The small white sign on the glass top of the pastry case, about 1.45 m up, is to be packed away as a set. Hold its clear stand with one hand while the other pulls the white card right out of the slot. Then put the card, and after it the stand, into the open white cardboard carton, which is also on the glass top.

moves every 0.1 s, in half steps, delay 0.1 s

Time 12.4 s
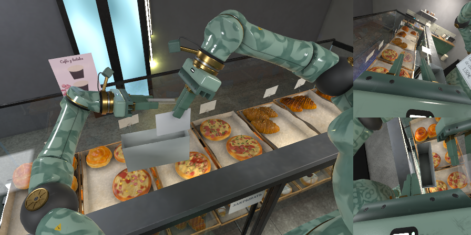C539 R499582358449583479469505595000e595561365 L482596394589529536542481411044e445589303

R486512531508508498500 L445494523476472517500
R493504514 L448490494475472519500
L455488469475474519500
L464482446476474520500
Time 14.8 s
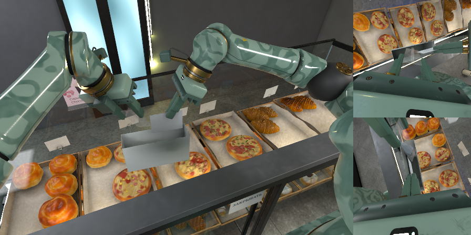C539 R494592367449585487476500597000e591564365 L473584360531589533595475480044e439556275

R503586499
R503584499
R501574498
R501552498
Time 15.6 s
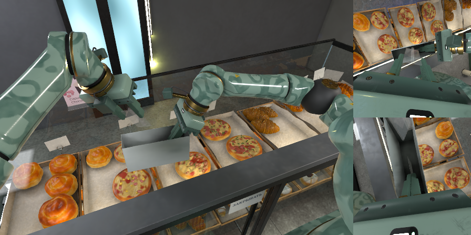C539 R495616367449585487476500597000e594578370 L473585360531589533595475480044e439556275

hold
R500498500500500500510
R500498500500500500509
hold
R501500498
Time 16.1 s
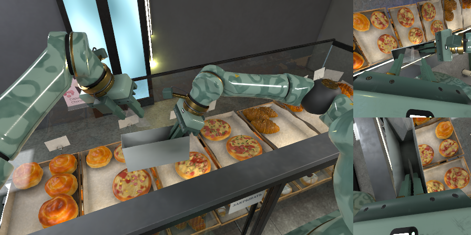C539 R494616367449585487476500597008e594578370 L473585360531589532595475480044e439556275

R501494498
R501486498
R501468498 L501498498499498502500
R501446498 L501498498496496502500
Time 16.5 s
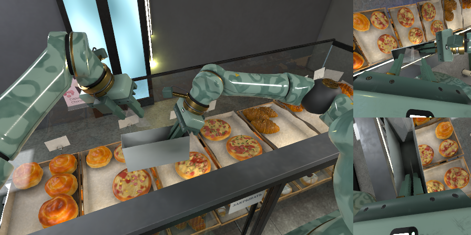C539 R495615367449585487476500597008e594578370 L473585360531589532595475480044e439556275

R503424502 L502496501491492506500
R508410506 L502494501483484510500
R521422519 L503494502478480514500
R537450538502500501500 L503494502477476516500
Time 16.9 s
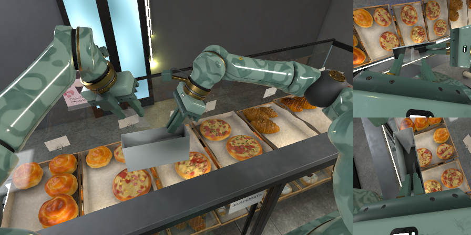C539 R495601368449585487476500597008e593570367 L473584361525593528597477488044e441553278

R542476545501500503540 L503492502474474516500
R533488537501500503540 L503492502474474516500
R518496520500500500540 L502490504474476516500
R507498505500500500512 L502492501478478514500
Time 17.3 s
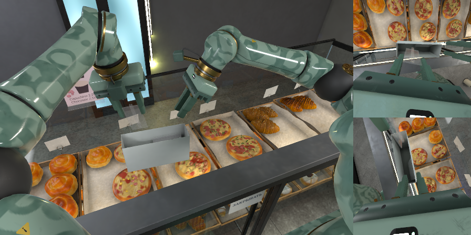C539 R502594376448584488476499597038e599567368 L473583361510598514599488509044e450546285

L499492497482482512500
L499496497487488508500
L501496498492492504500
R500500500
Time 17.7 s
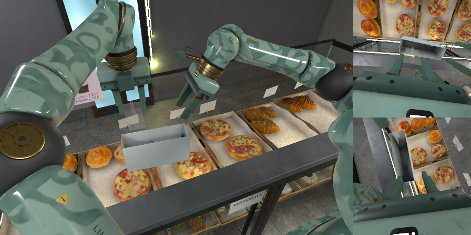C539 R503593376448584488476499597050e599567368 L473582361501600501597499523044e459541291

hold
hold
hold
hold
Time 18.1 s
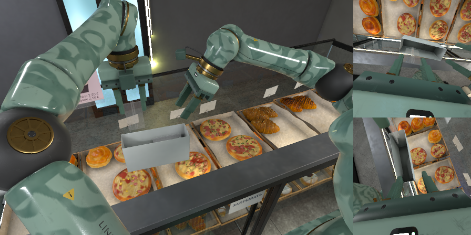C539 R503594377448584488476499597050e599567368 L473582362500600500597500524044e460541292

L502508497
L502516497
L503530495
L502546494
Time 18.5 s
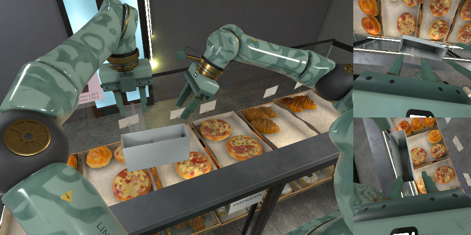C539 R503594377448584488476499597050e599567368 L473583361500600500597500524044e459542291

L501564496
L499574497
L501582498
L500580500e478530504
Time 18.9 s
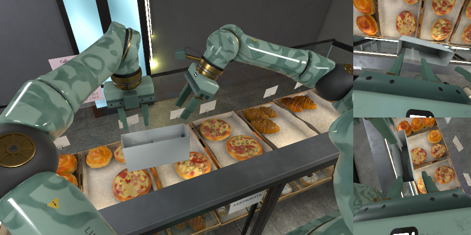C539 R503594376448584488476499597050e599567368 L474598360500600500597500524044e452549291

L500568500
L501554498
L501536498
L501522498
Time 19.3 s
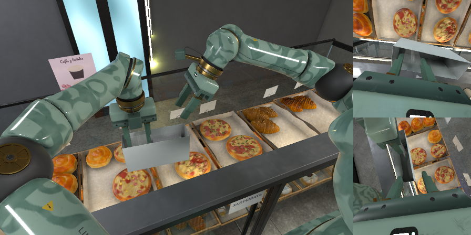C539 R503594377448584488476499597050e599567368 L474612360500600500597500524044e449554292

hold
hold
hold
L501498498500500500510
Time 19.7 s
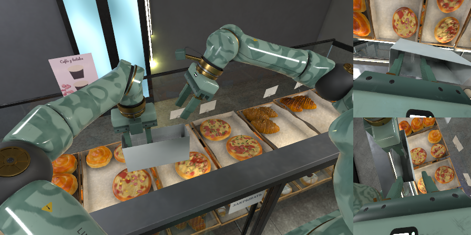C539 R503594377448584488476499597050e599567368 L474614360500600500597500524044e448554292

L500500500500500500508
hold
hold
L501492498
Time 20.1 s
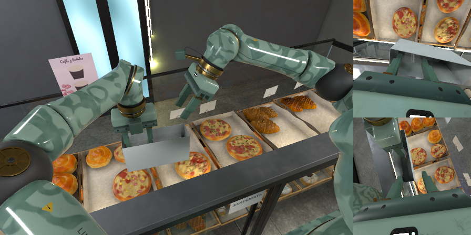C539 R503594377448584488476499597050e599567368 L474614361501600500597499524052e448555292

L501480498
L501458498
L502432497
L502416497
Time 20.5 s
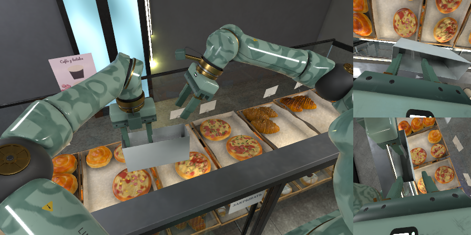C539 R503594377448584488476499597050e599567368 L474608361500600500597500524052e449553292

L502412497
L503422499
L503448499
L500472500500500500528
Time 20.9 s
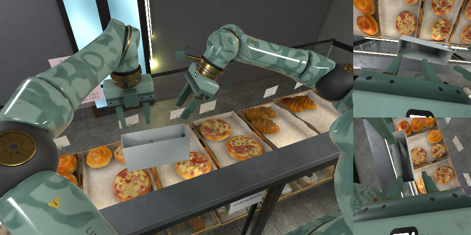C539 R503594376448584488476499597050e599567368 L474591360500600500597500524052e454545291

L498488499
hold
hold
hold
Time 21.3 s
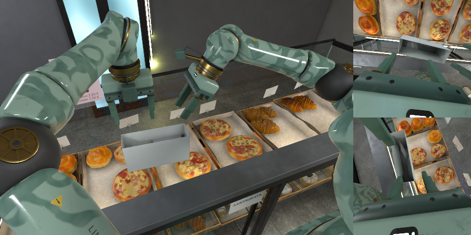C539 R503594377448584488476499597050e599567368 L474589360500600500597500524080e456544291

hold
hold
hold
hold
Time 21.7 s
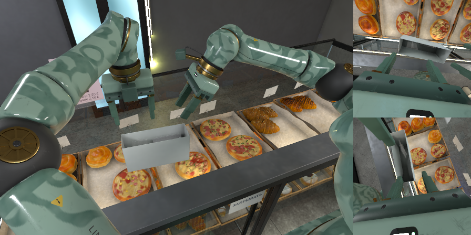C539 R503594377448584488476499597050e599567368 L474589360500600500597500524080e456544291

hold
hold
hold
hold
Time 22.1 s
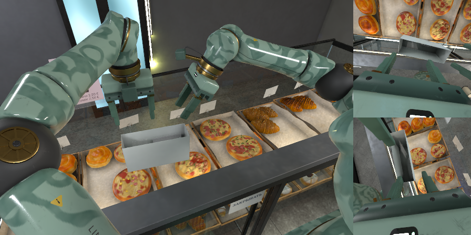C539 R503594377448584488476499597050e599567368 L474589360500600500597500524080e456544291

done
